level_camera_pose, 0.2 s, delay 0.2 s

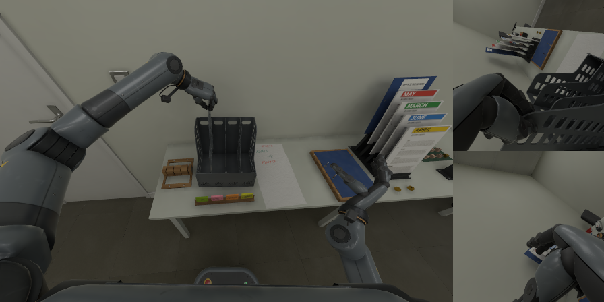R 396 368 279, -2 -15 99, 95 -30 -2, 96, tips 17 -13 122, 29 106 123, 6 107 125, -18 107 121. L -78 349 564, 8 90 42, -100 5 7, 0, tips 16 -41 124, 24 -55 124, 6 -53 125, -14 -43 56. Base. Head 1 48. Camera 742, 0 74 67, 100 0 0
R599592320498485599595470498096t500500500i500500500m500500500r500500500 L480587391508590542400505507000t500500500i500500500m500500500r500500500 B500500500 E500500

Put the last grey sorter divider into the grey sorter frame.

L480590391508590542400505508000t505468483i499514493m500518489r500500501
